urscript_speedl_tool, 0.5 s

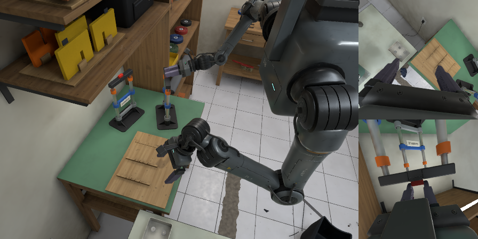R -27 743 1049, -95 28 -11, 12 0 -99, 29. L -13 716 444, -43 90 -3, -31 -11 94, 94. Base. Camera 1088, 4 73 69, 100 -5 0

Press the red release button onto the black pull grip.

speedl(in_tool([0.031, -0.001, 0.004, 0.00, 0.01, 0.00]), a=5) # right
rq_move(255) # right
speedl(in_tool([0.000, 0.000, 0.000, 0.00, 0.00, 0.00]), a=5) # left
rq_move(0) # left
set_base([0.000, 0.000, 0.000])
